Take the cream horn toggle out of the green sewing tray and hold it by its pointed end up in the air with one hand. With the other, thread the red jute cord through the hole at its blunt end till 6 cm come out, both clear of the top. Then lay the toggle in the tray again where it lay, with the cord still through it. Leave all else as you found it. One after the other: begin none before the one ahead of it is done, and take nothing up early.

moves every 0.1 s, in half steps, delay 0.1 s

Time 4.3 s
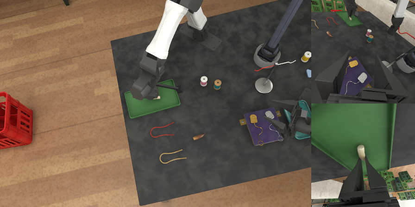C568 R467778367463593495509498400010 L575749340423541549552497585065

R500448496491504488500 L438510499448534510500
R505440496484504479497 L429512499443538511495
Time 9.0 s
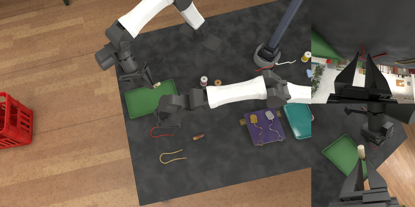C568 R474743363530581450475456414010 L480778336435574482522496403022

hold
hold
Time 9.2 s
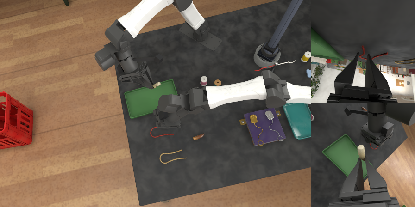C568 R474743363530581450475456414010 L480778336435574482522496403022

L498512499500500500486
hold
hold
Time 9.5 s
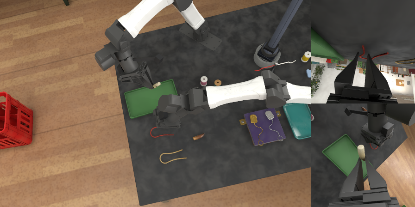C568 R474743363530581450475456414010 L479778336434573482522497403011

hold
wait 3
L503514499499500497503
